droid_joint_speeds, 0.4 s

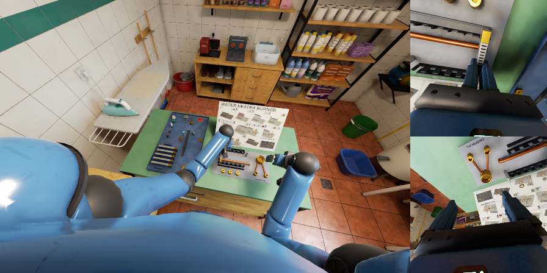R joints 8 -2 139 0 -111 0, 442 -267 1106, 43 -6 -90, 14 99 0, 94. L joints -25 23 75 0 -99 27, 528 6 934, -1 0 -100, -4 100 0, 11. Torso joints 803. Base. Camera 100 16 1718, 55 13 -82, 23 -97 0

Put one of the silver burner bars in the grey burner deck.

[0.00, 0.00, 0.00, 0.00, 0.00, 0.00, 0.00, 0.00, 0.00, -0.03, 0.00, 0.02, 0.00, 1.00, 0.000, 0.000, 0.000, 0.000]
